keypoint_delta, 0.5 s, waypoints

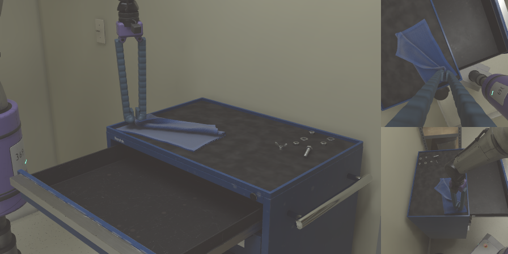R -194 524 1544, 0 100 1, -96 0 -27, 5. Camera 1530, -1 35 94, 100 2 0

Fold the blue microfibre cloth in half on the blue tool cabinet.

R499500500554499514449500484
